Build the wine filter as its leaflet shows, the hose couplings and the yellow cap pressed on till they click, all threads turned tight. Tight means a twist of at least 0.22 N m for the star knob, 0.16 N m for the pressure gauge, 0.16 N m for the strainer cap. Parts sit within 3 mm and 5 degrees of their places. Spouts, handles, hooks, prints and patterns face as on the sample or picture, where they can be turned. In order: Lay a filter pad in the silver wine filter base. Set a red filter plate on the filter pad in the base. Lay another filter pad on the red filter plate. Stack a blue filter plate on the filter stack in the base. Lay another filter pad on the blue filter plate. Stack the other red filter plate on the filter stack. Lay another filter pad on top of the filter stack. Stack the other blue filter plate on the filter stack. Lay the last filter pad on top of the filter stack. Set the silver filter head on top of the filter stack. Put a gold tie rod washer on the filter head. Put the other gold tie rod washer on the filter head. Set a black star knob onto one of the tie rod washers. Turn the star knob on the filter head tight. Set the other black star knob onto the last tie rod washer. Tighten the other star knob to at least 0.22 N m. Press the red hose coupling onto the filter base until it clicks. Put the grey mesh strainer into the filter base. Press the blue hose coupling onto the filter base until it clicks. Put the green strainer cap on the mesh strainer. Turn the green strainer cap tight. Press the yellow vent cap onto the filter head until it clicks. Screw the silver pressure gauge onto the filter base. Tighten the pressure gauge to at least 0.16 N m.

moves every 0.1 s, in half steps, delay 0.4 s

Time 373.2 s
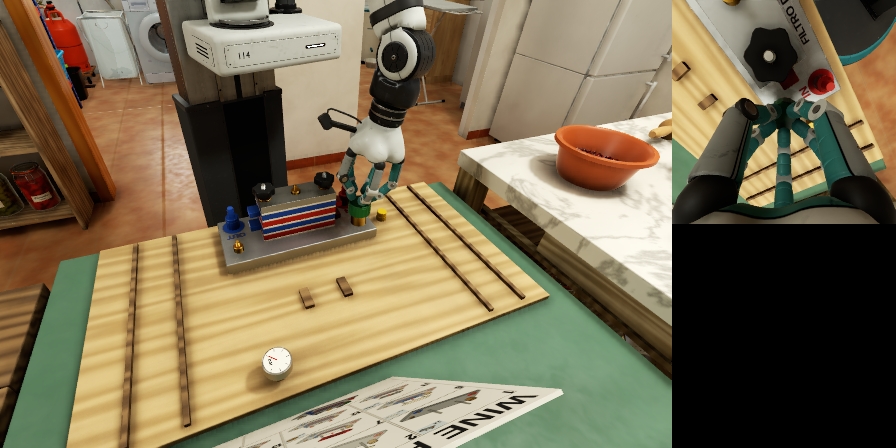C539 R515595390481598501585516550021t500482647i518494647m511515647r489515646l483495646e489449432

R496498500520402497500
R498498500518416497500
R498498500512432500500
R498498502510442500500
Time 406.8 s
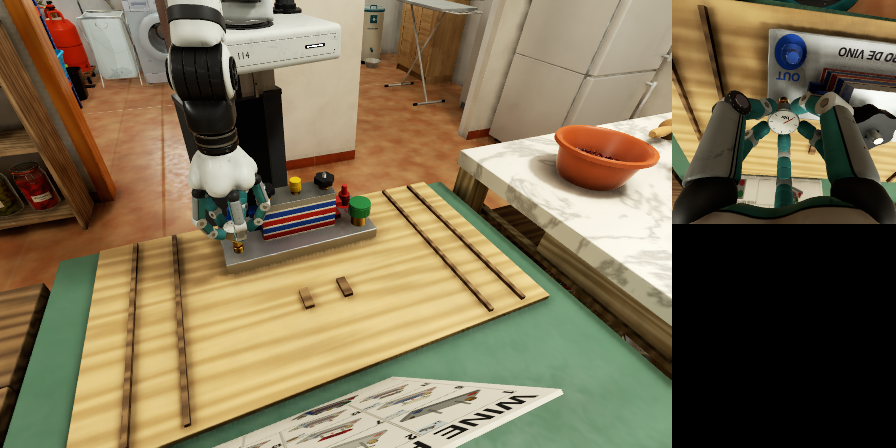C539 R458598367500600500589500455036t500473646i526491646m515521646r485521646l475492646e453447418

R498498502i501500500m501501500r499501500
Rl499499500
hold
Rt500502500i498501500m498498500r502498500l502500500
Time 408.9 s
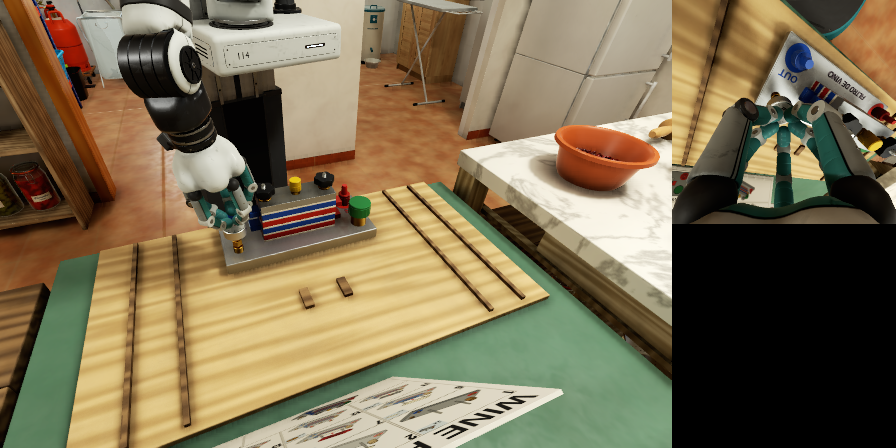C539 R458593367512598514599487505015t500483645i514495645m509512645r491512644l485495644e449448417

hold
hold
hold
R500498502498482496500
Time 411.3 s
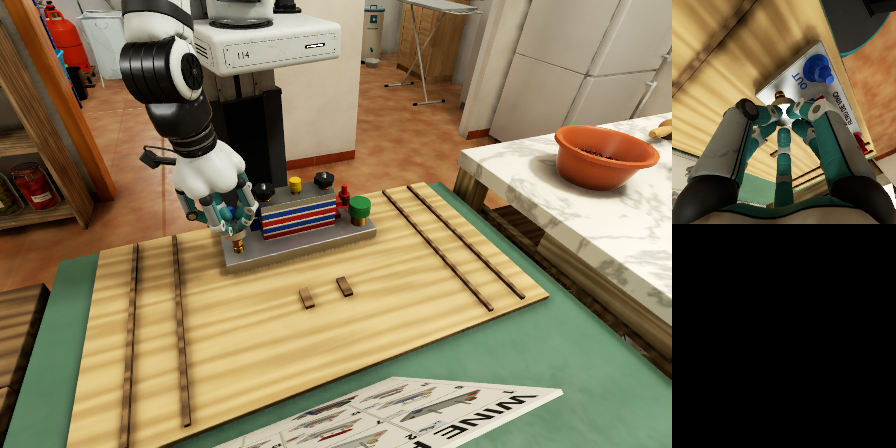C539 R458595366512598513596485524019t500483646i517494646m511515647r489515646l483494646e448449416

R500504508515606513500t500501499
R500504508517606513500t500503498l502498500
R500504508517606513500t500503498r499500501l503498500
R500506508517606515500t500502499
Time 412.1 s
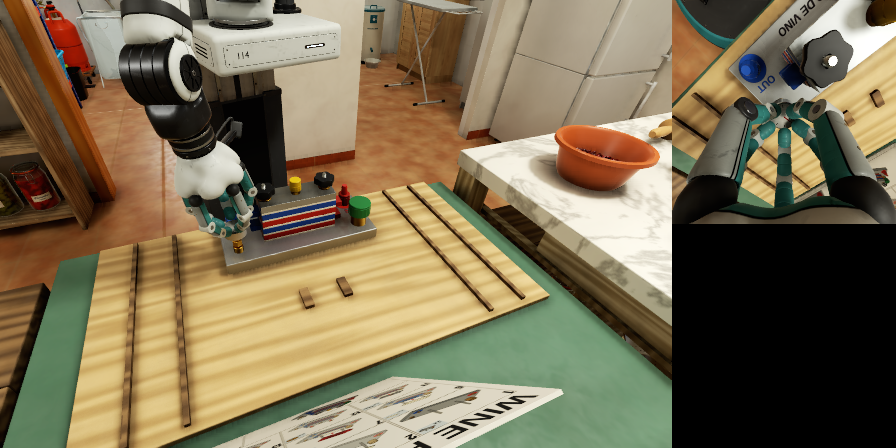C539 R457595366513598513523510403021t500481647i517494646m510515647r490516647l480496647e448449416

R500506508515606513500r499497500l506500497
R500506508517606513500m501501501l500501500
R500504508517606513500m500501500r499496499l498502500
R502504508515606515500l497501501
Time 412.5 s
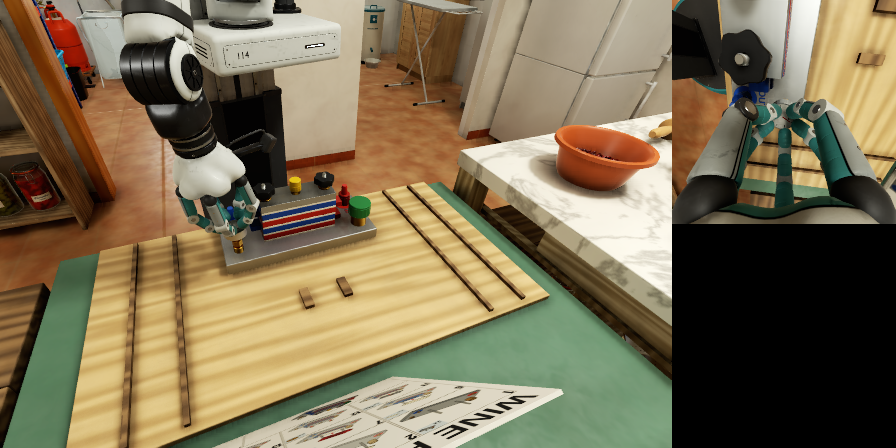C539 R458595366512598513448518417021t500481647i517494646m510514646r489517647l482493647e449449416

R502504508515606515500r500495498
R502504508515606513500m498501500
R500504508515606513500m497501500
R500504508515604513500r502499499
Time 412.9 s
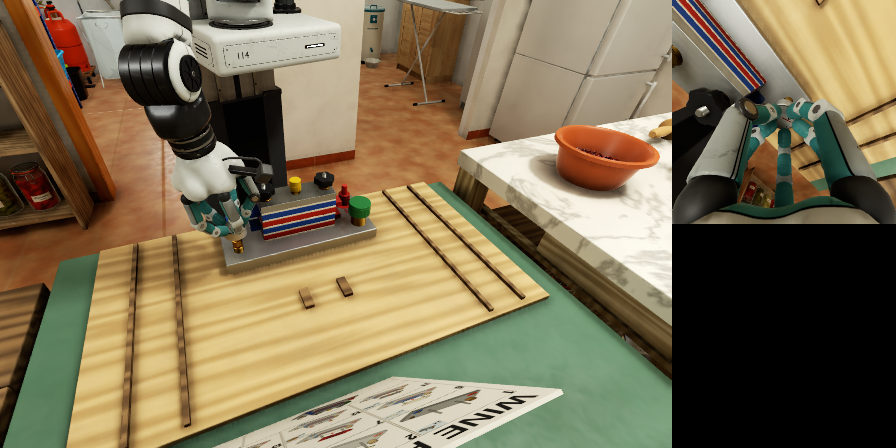C539 R457595366513598514403515480023t500481647i517494646m512514646r488517648l484494646e448450416

R502504508515598513500m496501500r501501500
R502504508512584512500m495500500r501502501
R502504508510568510500i500501501
R500504508508558508500m495498499
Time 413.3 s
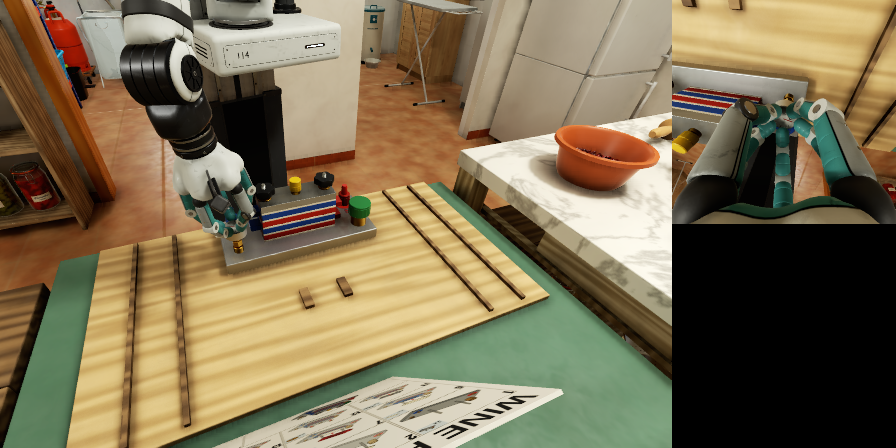C539 R458595366512598513417503556022t500481647i518494646m514515647r488513646l483494647e448449416

R502504508508554506500i500502501
R502504508508546506500m496497498
R502504508506538504500i499503500m497496498
R502504506504524502500m498496498
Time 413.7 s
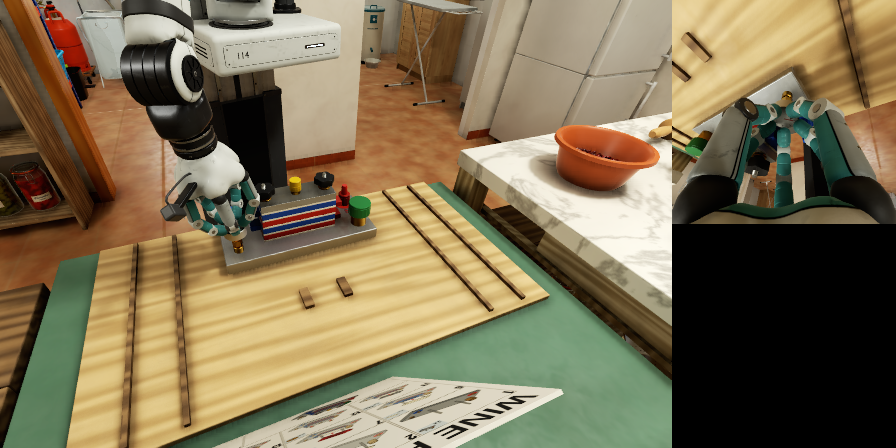C539 R458595366512598513461492592023t500481647i518493647m512517648r489515647l483494647e449450416

Ri499504500
Rm502500500
R502504508
Ri499504499
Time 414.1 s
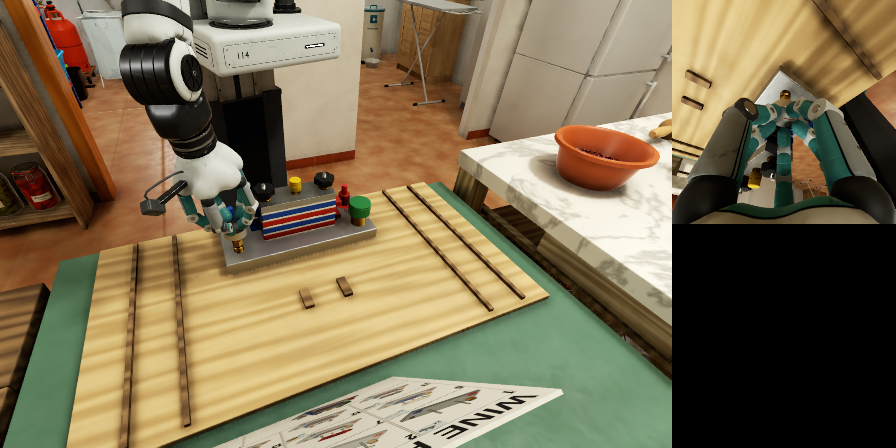C539 R457595367512598513491488599021t500481647i518493647m509516647r489515647l483494647e448449416

R502498508i498504499
R502492508
R502490506500488498500
R500494504498474496500i496504498
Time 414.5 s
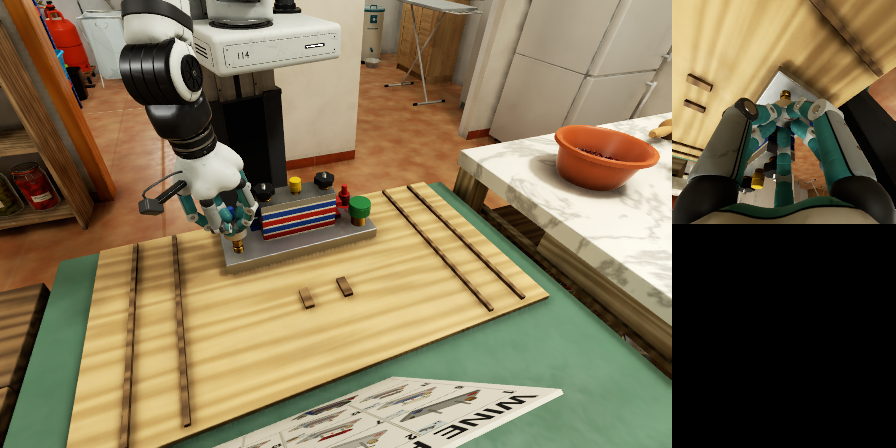C539 R457595366512598513493487599020t500481647i518493647m510514647r489515647l483494647e448449416

R500496504496462494500i497501499
R500498502494454492500i500498500
R498498500494448492500
R498500502494444492500i501498500
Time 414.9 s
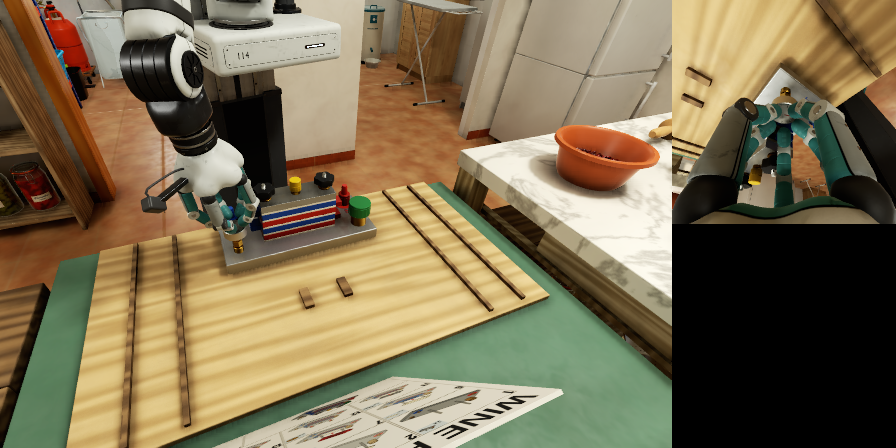C539 R458594367512598514486488598021t500481647i518496647m510515647r489515647l483494647e449449416

R500498502490430488500
R500498502487412486500
R498498502487402486500
R500500502487400486500
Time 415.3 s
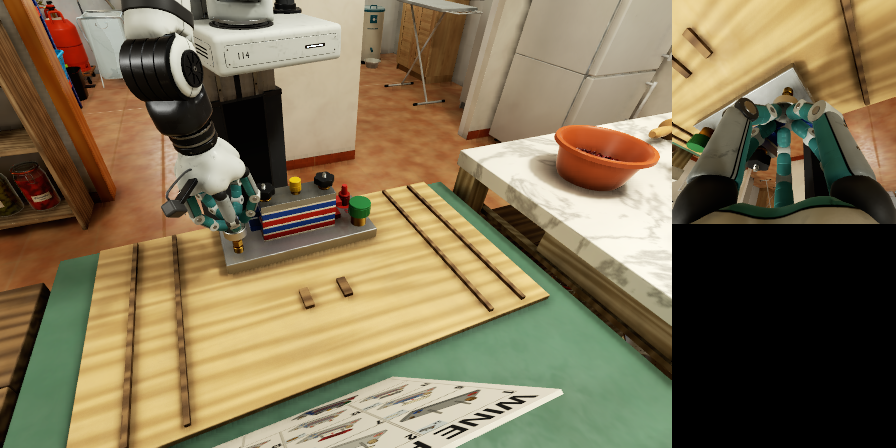C539 R458594367512598515451493587021t500481647i517495647m510515647r489515647l483494647e449449416

R500498502487398484500
R498498502487396484500
R498498500487398484500
R500500500487398484500
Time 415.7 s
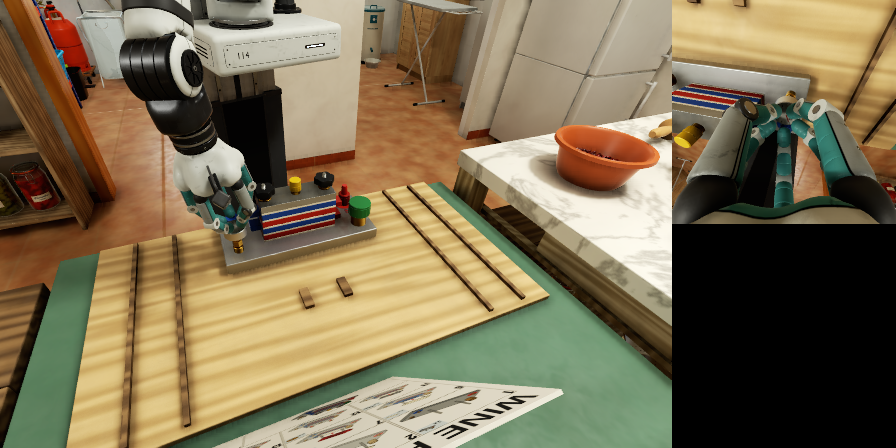C539 R458594367512598514408506538021t500481647i517494646m510515647r489515647l483494647e449449417

R500498502485396485500
R500498502485396485500
R498498502487398484500
R498500502487398486500
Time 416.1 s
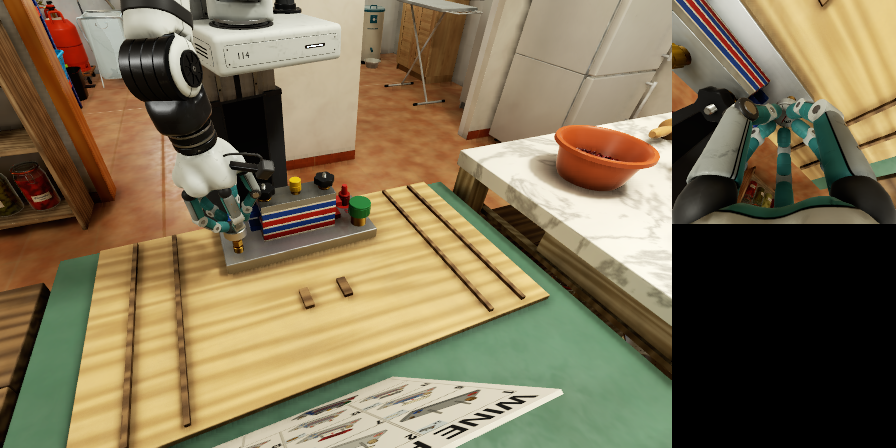C539 R458594367513598514409517462021t500481647i517494646m510515647r489515647l483494647e448449416

R500498502485398487500
R500498502487396484500
R500498502487396484500
R498500502487398484500
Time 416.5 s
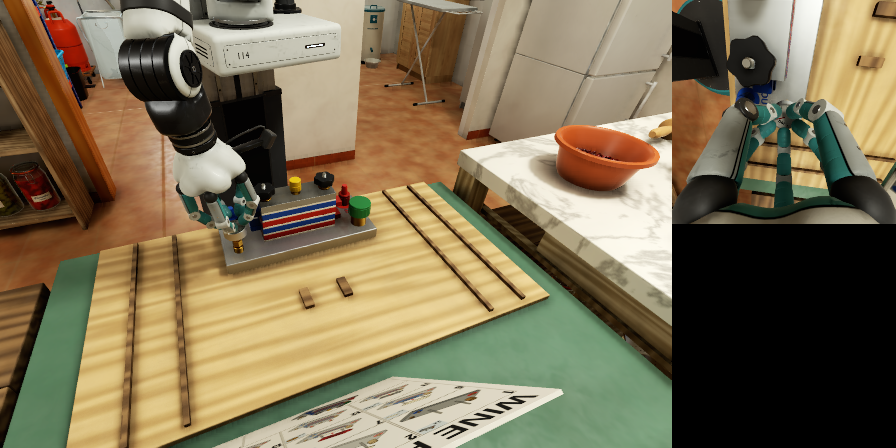C539 R458594367513598514466518408021t500481647i517494646m510515647r489515647l483494647e448449416

R498498502487398484500
R500498502485398485500
R500498500485398485500
R500498502485396487500
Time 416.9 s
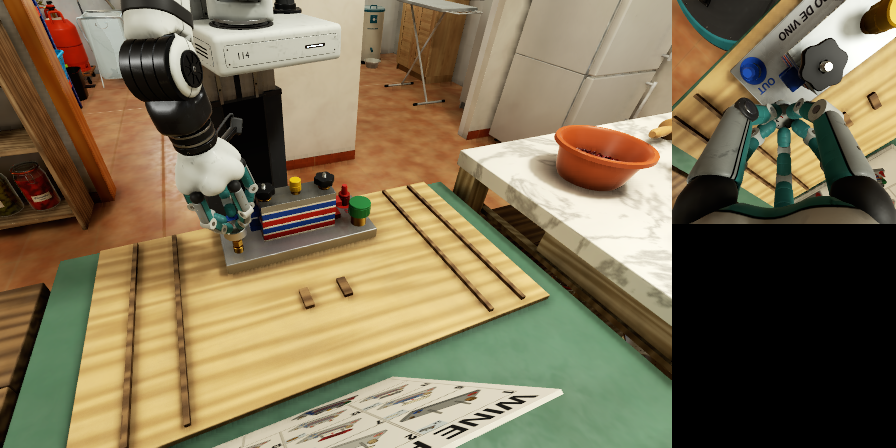C539 R458594367513598514543507410021t500481647i517494646m510515647r489515647l483494647e448449416

R500498502487396486500
R500498502487398486500
R498500502487398484500
R498498502487402484500
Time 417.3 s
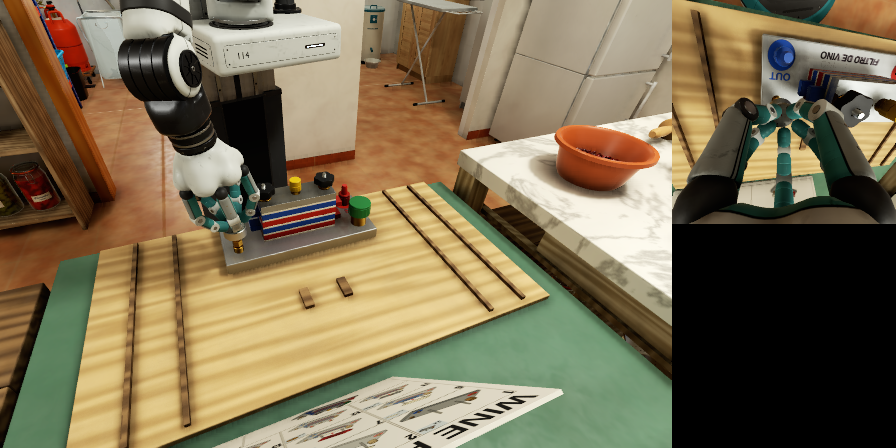C539 R458594367513598514594492466021t500481647i517494646m510515647r489515647l483494647e448449417

R498498502488416488500
R500498502490432490500
R500498502494444492500
R500498502494448492500
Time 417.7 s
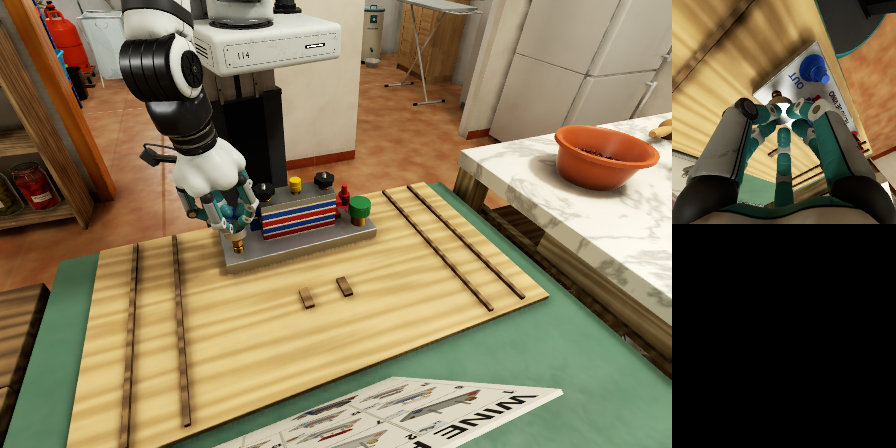C539 R458594367513598515589482543021t500481647i517494646m510515647r489515647l483494647e449449416

R500498500494454492500
R498500502494462494500
R498506502496476496500
R500512502
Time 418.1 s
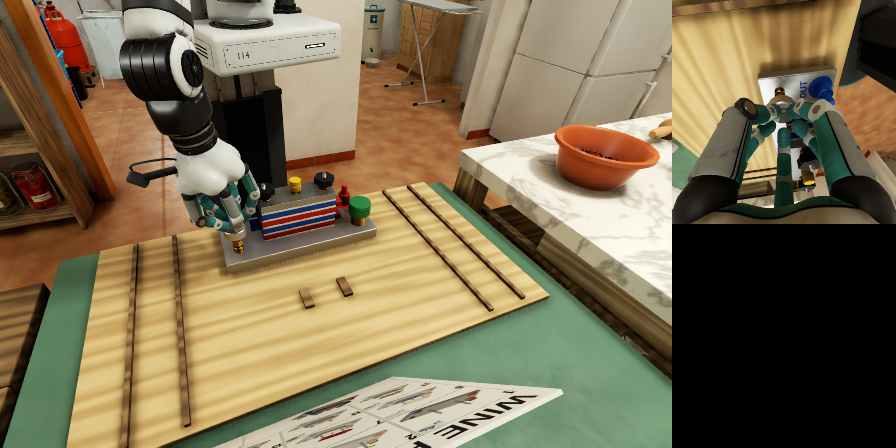C539 R458594367512598514556481581021t500481647i517494646m510515647r489515647l483494647e449449417

R500510502502512502500
R500506504504528504500
R500506506506540506500
R500506506508550506500t500497502
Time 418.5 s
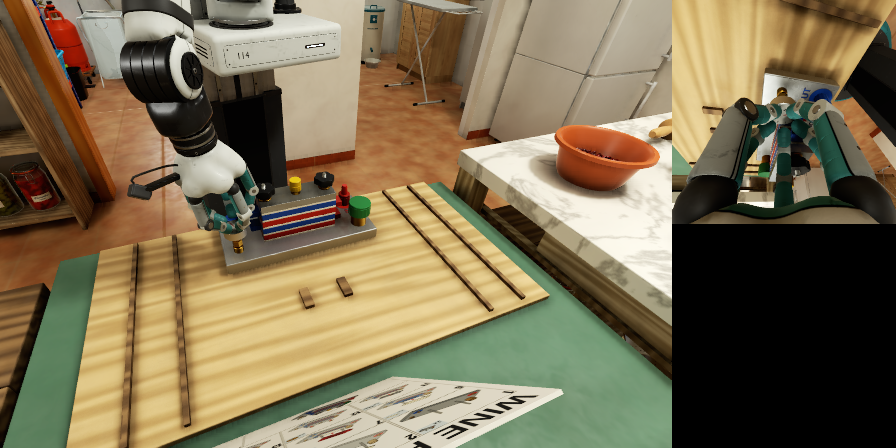C539 R458595367513598514534483592021t500481647i517494646m510515647r489515647l483494647e448449416

R500506506508554508500
R500506506508558508500t500496502
R500506508510572510500
R498506508514590511500t500495503
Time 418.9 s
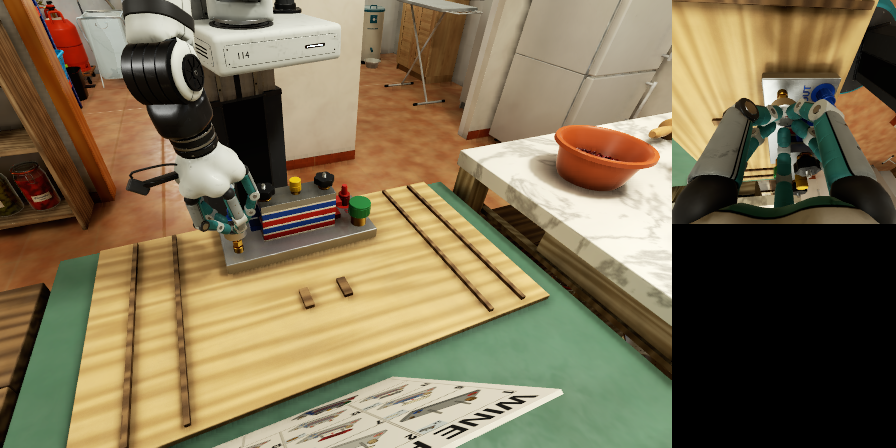C539 R458595367512598513554482582019t500484645i517495646m510515647r489515647l483494647e449449416

R498506508515600513500t500495503
R500506508515604513500t500495503
R500506508515606513500t500494503
R500506508515606513500
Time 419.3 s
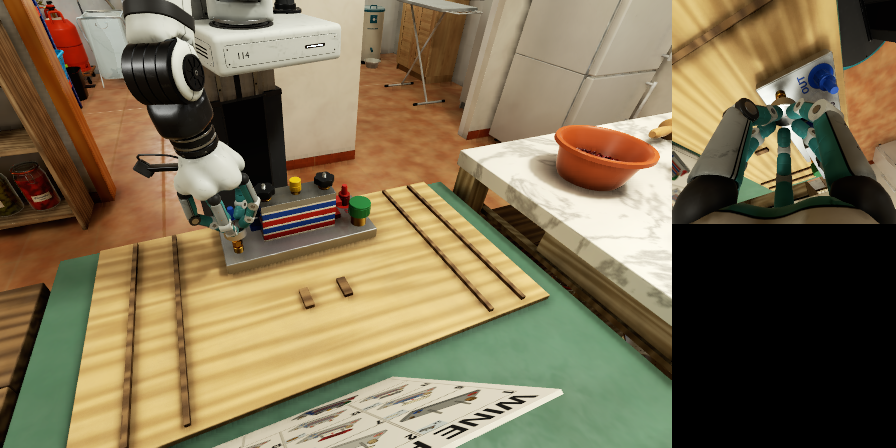C539 R458595367512598513587483545019t500483645i517494646m510515647r489515647l482494647e449449416

R500506506515606513500
R500504506517606513500t500501499l502500500
R500504508517604513500t500503498
R500506508515604513500r498500500l503499499
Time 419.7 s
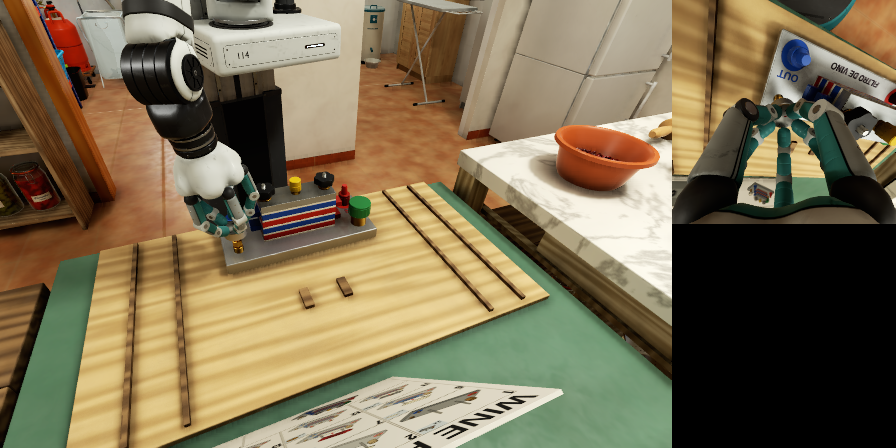C539 R458595367512598513595492469021t500480647i517494646m510515647r489515647l481495647e449449416

R500506508515606515500l504498499
R502504508517606513500t500501500l505498499
R502504508515606513500r499499500l505497498
R502504508515606513500m501501500r499498500
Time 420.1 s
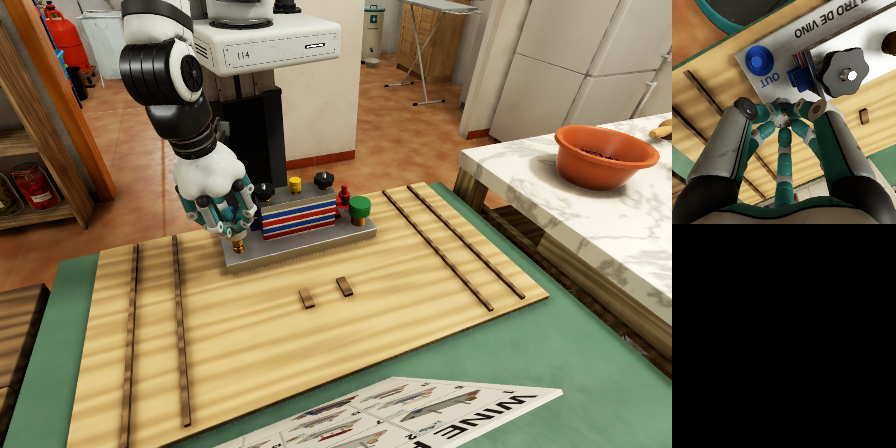C539 R458595366512598513546506411022t500480647i517494646m510515647r490516647l480496647e448449416

R502504508515606513500l506499498
R500504508517606513500m501501501r499497500l505500498
R500504508517604513500r499496500l500501500
R500506508515604515500l498501501
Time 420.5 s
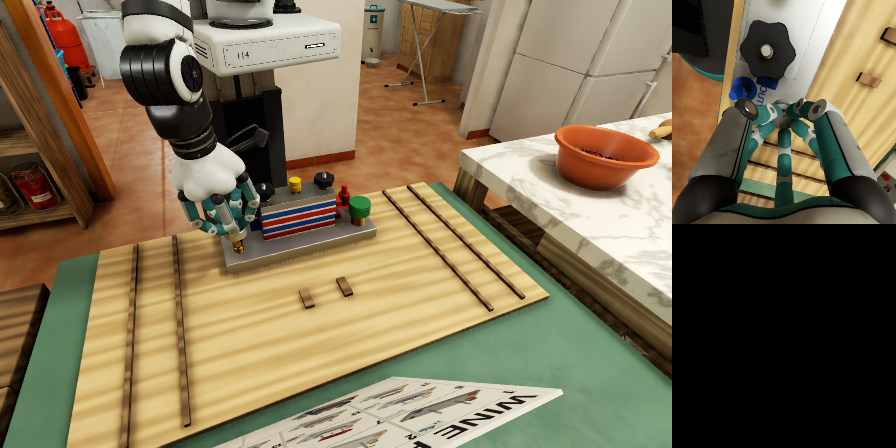C539 R458595367512598513469516406021t500481647i517494646m510514646r489516647l480494648e448449416

R502506508515606515500r501496499l497501501
R502506508515606513500m501502502r501496498
R500504506515606513500m501503502
R500506506515606513500r502495497
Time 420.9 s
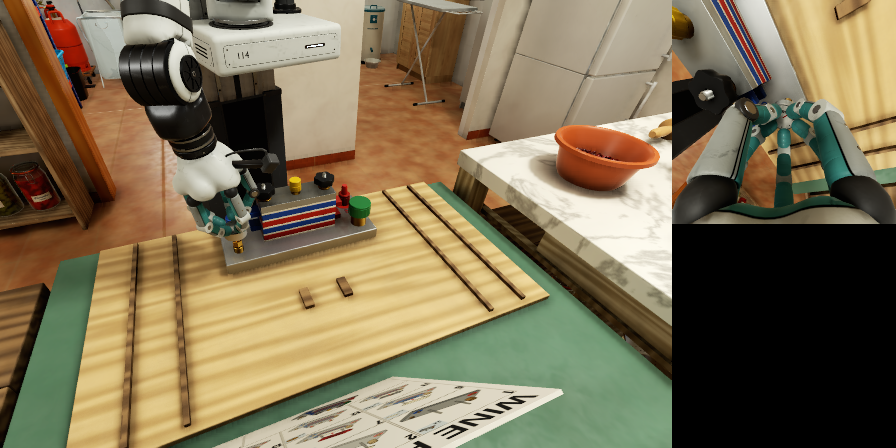C539 R458595367513598514411517458022t500481647i517494646m511514646r488517648l485494646e448450416

R500506506515604513500m500504502r502499499
R500504508515600513500m500507503r501501500
R500504508512586512500r500502501
R500504508510568510500i499502500m500507503
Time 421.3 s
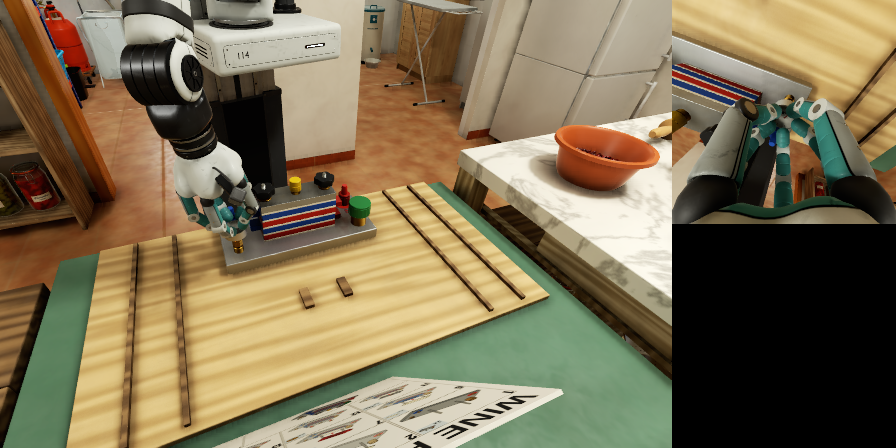C539 R458595367513598513404509526020t500481647i518494646m511513646r488514647l482494647e448449416

R500504508508542506500i499503500m501506503
R500504508504518502500
Ri498504500
hold
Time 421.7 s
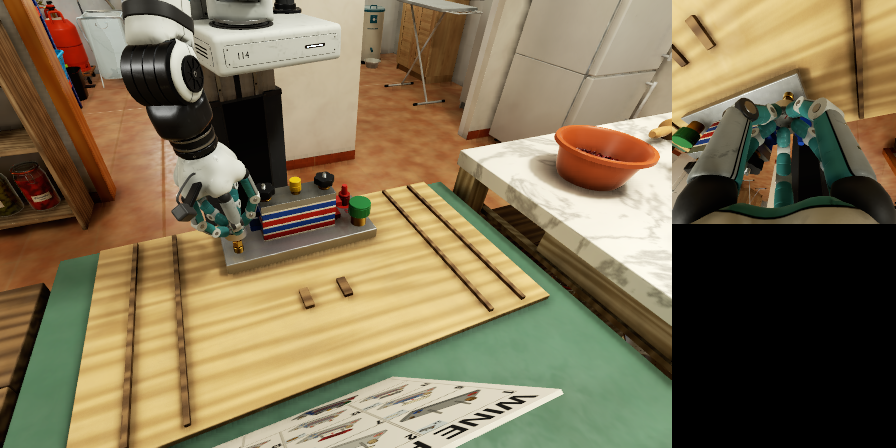C539 R458595366513598513444496583019t500481647i518492647m510514646r489514646l482494647e449449416

R500506508502502500500i498504499m503503502
R500506508504518502500m503503501
R500506508508538504500i498505499
R500506508508546506500m503502501
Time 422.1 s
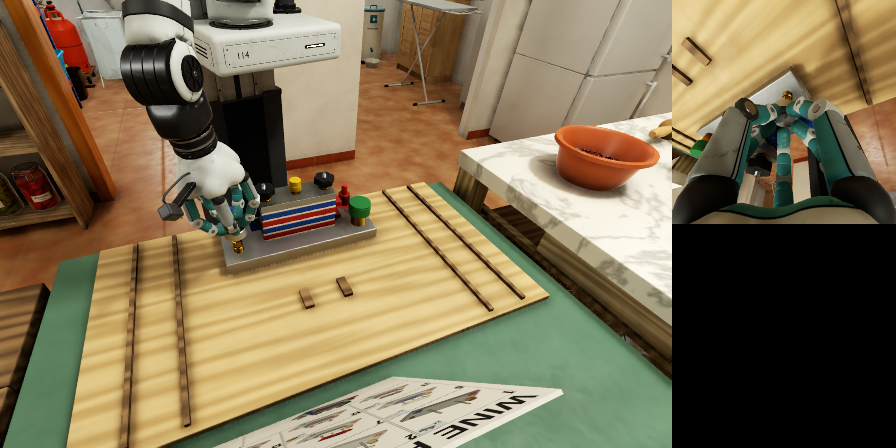C539 R458595367512598513461493592021t500481647i518493647m510516647r489514647l482494647e448449416

R502504508506540506500i498505499m503501501
R502504508504526504500i498505499
Ri498505498m500498499
Ri497505498m499497499
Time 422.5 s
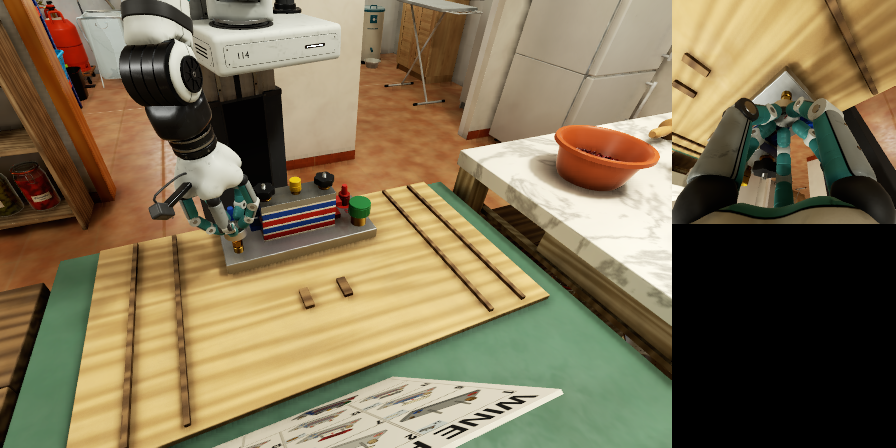C539 R457595366513598514478489597022t500481647i518493647m510517647r489514647l482494647e448450416

hold
Ri497505499m499498499
R502498508
R502490508502500498500m498498499
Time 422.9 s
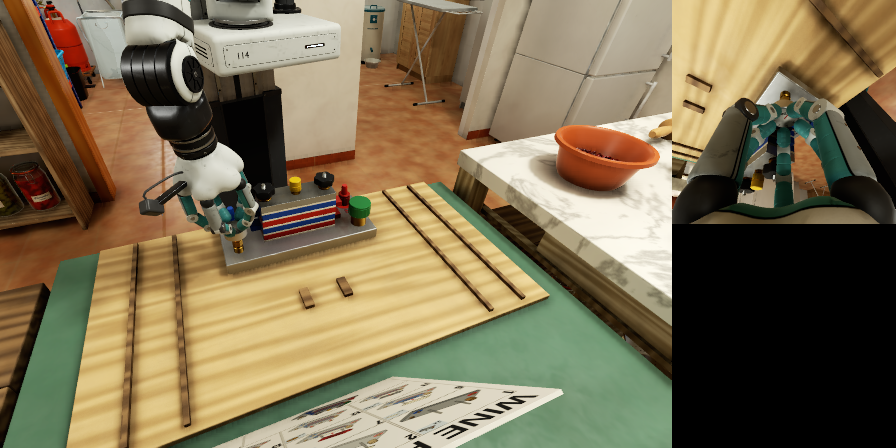C539 R457596367512598513493487599022t500481647i518494647m512517648r489514647l482494647e449450416

R502490506500490496500i496505498m499499499
R500494504498474496500
R500496502496462494500i498499499
R500498502494454492500i501496501
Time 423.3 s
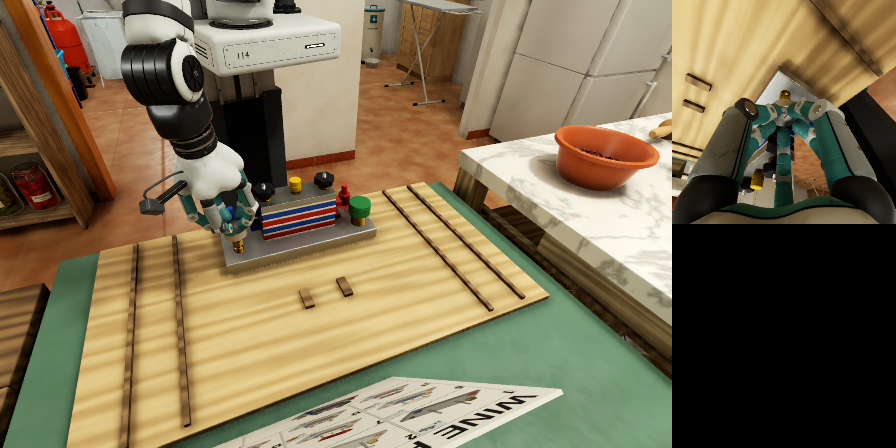C539 R458595367512598514493487599021t500481647i520494648m511515647r489514647l482494647e449449416

R498498502494448492500i502496501
R498498502494444492500
R500500500490430490500
R500500500487412486500
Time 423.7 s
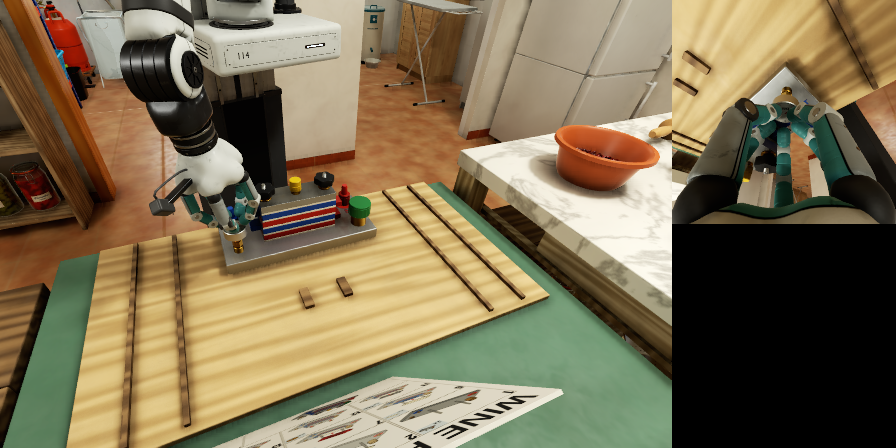C539 R458594367513598514471490595020t500481647i516498646m510514646r489514647l482494647e449449416

R500498502487402484500
R498498502487400484500
R498498502487398486500
R500498502485398487500
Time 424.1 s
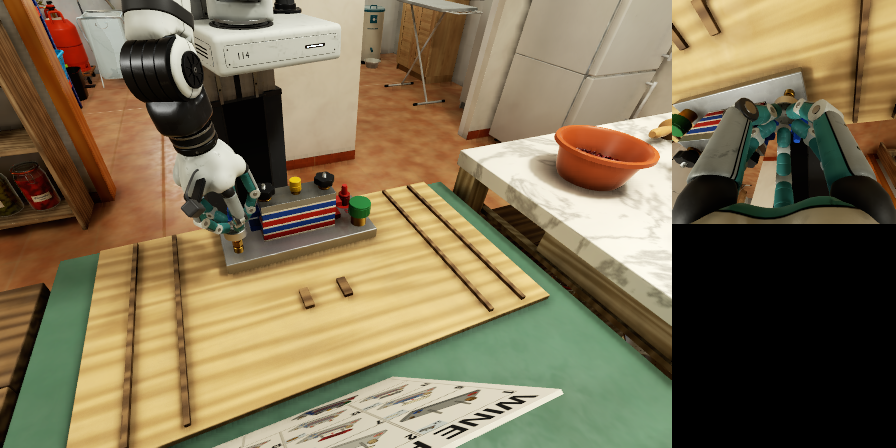C539 R458594367512598514428499570020t500481647i517494647m510514646r489514647l482494647e449449416

R500498502485398485500
R500498502487396484500
R498500502487396484500
R498500502487398484500
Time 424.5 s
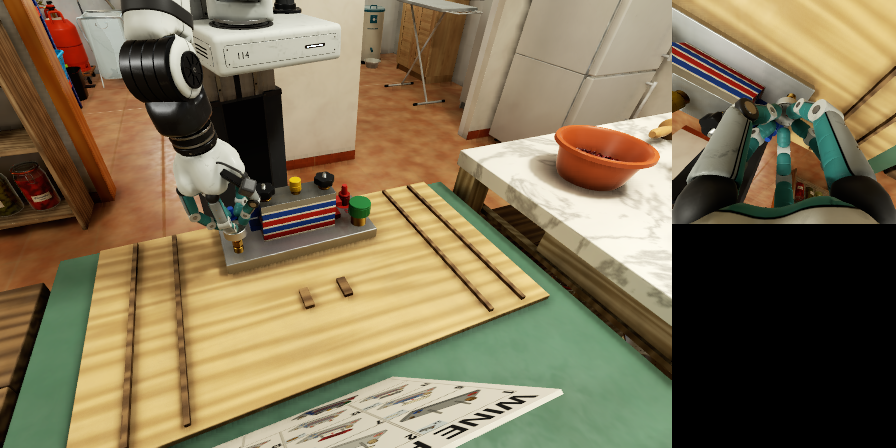C539 R458594367512598514401512500020t500481647i517494647m510514646r489514647l482494647e448449416

R500498502487398484500
R500498502487396486500
R500498502485396487500
R500498502485398485500
